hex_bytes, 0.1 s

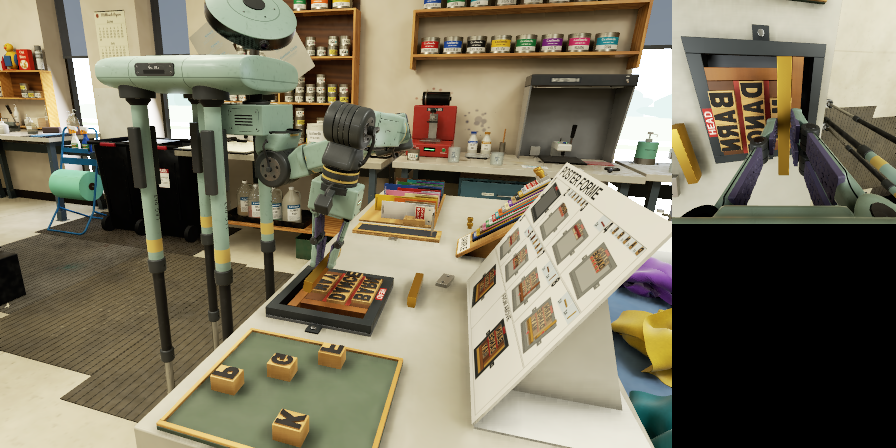R -15 284 722, -16 98 9, -94 -18 30, 16. Base. Camera 365, 0 29 96, 100 -2 0

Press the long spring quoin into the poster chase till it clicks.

7FE86183D7E27E9804F1F800800800
